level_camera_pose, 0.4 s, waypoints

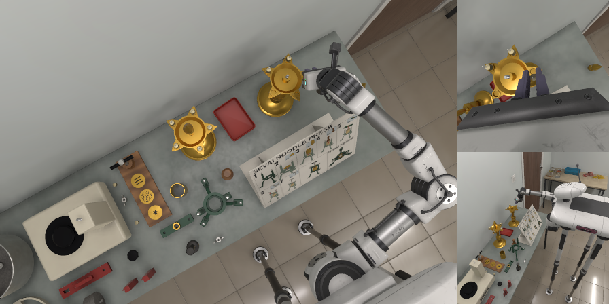R 254 967 351, -13 86 50, 98 4 19, 13. Base. Camera 2056, 0 99 10, 100 0 0
R564742338487586550598504519013 B500500500

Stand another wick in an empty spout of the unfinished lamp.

R562749341487586550598503519009
